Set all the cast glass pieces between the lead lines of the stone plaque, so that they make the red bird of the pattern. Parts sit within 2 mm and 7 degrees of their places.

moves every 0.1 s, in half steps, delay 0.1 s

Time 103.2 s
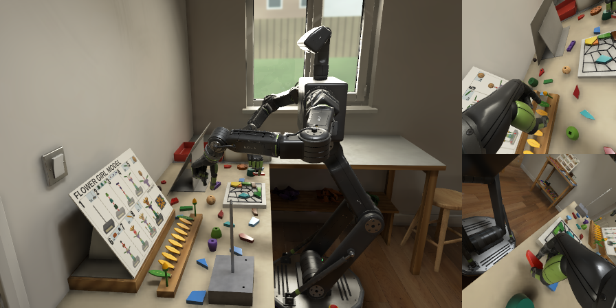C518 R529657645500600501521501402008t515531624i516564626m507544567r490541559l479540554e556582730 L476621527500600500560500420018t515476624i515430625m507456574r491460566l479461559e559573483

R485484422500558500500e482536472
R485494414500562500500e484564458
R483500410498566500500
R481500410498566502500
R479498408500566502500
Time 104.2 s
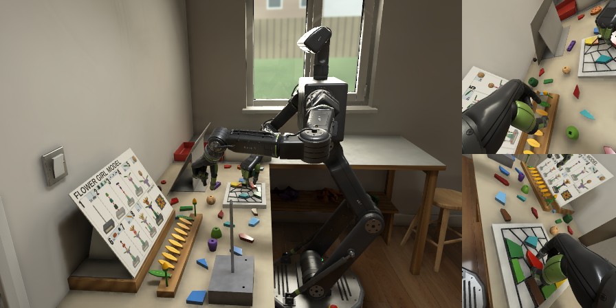C518 R519654599500600500419500442008t515531624i516564626m507544567r490541559l479540554e549616694 L476621527500600500560500420018t515476624i515430625m507456574r491460566l479461559e559573483

R498508480502520502500
R500506494502508500500
R502502500500502500500
R502498502
hold
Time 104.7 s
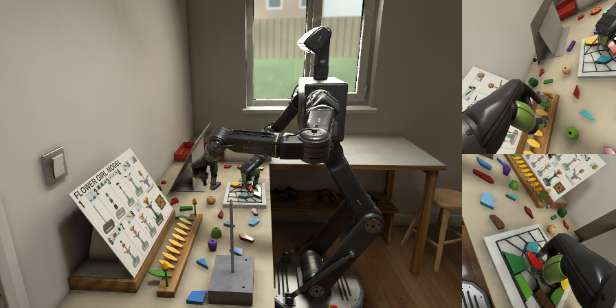C518 R518655595499600501412500453008t515531624i516564626m507544567r490541559l479540554e549620684 L476621527500600500560500420018t515476624i515430625m507456574r491460566l479461559e559573483

Rt502506499i500493498r500501499l500501499
hold
hold
hold
R504502502500502500500
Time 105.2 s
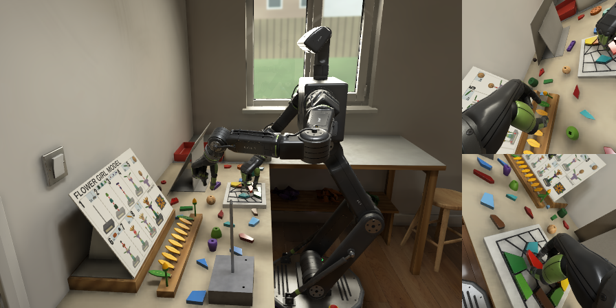C518 R518655595499600501412499453009t516530625i515564625m507544566r490542559l478541553e549620684 L476621527500600500560500420018t515476624i515430625m507456574r491460566l479461559e559573483

R504508502500502498500
R504510502
R502510502
R502510502
R502508502t501505499i501495499
